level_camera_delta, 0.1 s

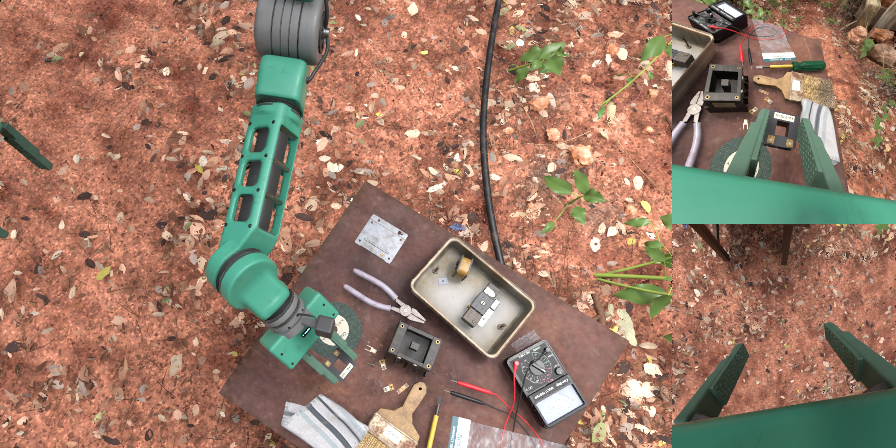R -449 647 264, 20 96 -19, -29 -12 -95, 104. L 8 839 39, 60 63 -50, -64 0 -77, 37. Base. Camera 943, 0 95 32, 100 0 0

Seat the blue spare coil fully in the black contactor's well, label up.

R500500500 L558502517500477500495 B500500500
